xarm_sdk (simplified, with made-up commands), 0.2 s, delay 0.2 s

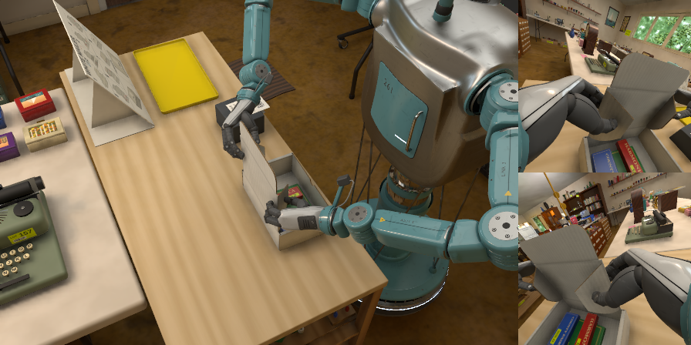R 521 -95 930, 0 86 -50, 100 -1 -1, 25, tips 15 26 124, 21 66 125, 4 66 125. L 524 94 931, -2 -87 -50, -100 2 1, 25, tips 15 -27 124, 21 -67 125, 4 -67 125. Base. Camera 877 734 1899, -28 -59 -76, -90 43 -1
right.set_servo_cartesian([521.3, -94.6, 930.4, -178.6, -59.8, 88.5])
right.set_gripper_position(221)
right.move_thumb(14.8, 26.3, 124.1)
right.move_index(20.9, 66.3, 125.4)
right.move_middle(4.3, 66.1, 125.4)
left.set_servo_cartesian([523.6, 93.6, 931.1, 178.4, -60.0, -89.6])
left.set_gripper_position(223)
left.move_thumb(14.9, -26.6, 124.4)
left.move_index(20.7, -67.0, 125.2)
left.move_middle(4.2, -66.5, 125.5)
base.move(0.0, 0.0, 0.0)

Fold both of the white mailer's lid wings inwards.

right.set_servo_cartesian([523.0, -82.6, 929.8, -178.6, -59.7, 88.2])
right.set_gripper_position(141)
right.move_thumb(15.8, 32.6, 123.0)
right.move_index(20.9, 62.6, 124.1)
right.move_middle(4.3, 63.8, 124.1)
left.set_servo_cartesian([525.6, 82.5, 930.6, 178.5, -60.0, -89.7])
left.set_gripper_position(50)
left.move_thumb(15.9, -33.9, 122.5)
left.move_index(20.7, -62.3, 124.3)
left.move_middle(4.2, -64.2, 124.2)
